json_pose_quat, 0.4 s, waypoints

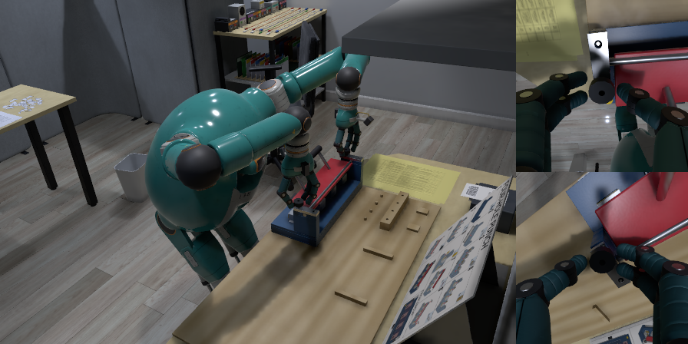R 385 -126 146, 0 0 -100, 49 87 0, 31, tips 0 -25 146, 12 23 146, -12 23 147. L 382 193 144, 0 0 -100, -13 -99 0, 31, tips 0 24 145, 12 -24 147, -12 -23 146. Base. Camera 886 -1003 852, -50 70 -52, 84 54 -7
{"right": {"position": [0.385, -0.126, 0.146], "rotation": [0.001, -0.252, -0.968, 0.000], "gripper": 0.031, "thumb": [0.000, -0.025, 0.146], "index": [0.012, 0.023, 0.146], "middle": [-0.012, 0.023, 0.147]}, "left": {"position": [0.382, 0.193, 0.144], "rotation": [0.001, -0.998, 0.063, 0.001], "gripper": 0.031, "thumb": [0.000, 0.024, 0.145], "index": [0.012, -0.024, 0.147], "middle": [-0.012, -0.023, 0.146]}, "base": [0.000, 0.000, 0.000]}

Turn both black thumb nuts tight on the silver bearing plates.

{"right": {"position": [0.384, -0.125, 0.146], "rotation": [0.001, 0.194, -0.981, 0.000], "thumb": [0.000, -0.024, 0.145], "middle": [-0.012, 0.022, 0.146]}, "left": {"position": [0.382, 0.192, 0.144], "rotation": [0.000, -0.923, -0.384, 0.001], "thumb": [0.000, 0.025, 0.145], "index": [0.012, -0.023, 0.147], "middle": [-0.012, -0.022, 0.146]}, "base": [-0.001, 0.000, 0.000]}
